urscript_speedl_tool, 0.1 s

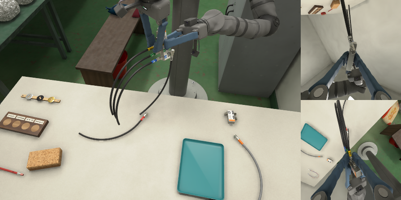R -2 437 568, 3 100 4, -64 -1 77, 10. L 30 449 595, -76 -13 -64, 63 -39 -67, 16. Camera 753, -3 78 62, 100 4 0

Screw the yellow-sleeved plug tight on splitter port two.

speedl(in_tool([0.000, 0.000, 0.000, 0.00, 0.00, 0.00]), a=5) # right
rq_move(240) # right
speedl(in_tool([0.000, 0.000, 0.000, 0.00, 0.00, 0.42]), a=5) # left
rq_move(255) # left
